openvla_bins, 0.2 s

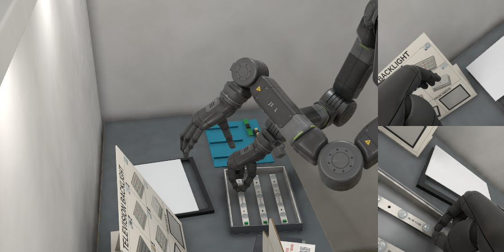R 147 178 1811, -2 89 46, -100 -1 -3, 0, tips 15 38 123, 17 53 125, 7 44 65, -10 42 58, -21 41 52. L 49 51 1581, 5 89 46, 99 -9 5, 96, tips 15 12 123, 21 -106 124, 4 -106 125, -13 -107 122, -28 -104 102. Base. Camera 1827, -5 -89 -46

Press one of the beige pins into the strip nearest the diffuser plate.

129 129 129 128 128 128 0 128 128 128 128 128 128 128 128 128 128 128 128 128 128 128 128 128 128 128 128 128 255 128 128 128 128 128 128 128 128 128 128 128 128 128 128 128 128 128 128
